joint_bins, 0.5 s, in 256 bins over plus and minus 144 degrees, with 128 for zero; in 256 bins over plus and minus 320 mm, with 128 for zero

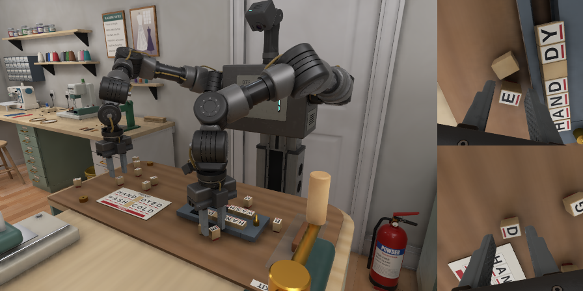R joints 112 36 -127 91 -65 17 58, 569 -340 62, 0 0 -100, -100 9 0, 36. L joints 105 1 -130 63 -60 30 -139, 640 116 42, 0 0 -100, -92 40 0, 36. Torso joints 721. Base. Camera 1103 445 433, -79 -53 -30, -55 84 -2

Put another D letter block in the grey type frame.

128 128 128 128 128 128 128 84 128 128 128 128 128 128 128 47 128 128 128 128
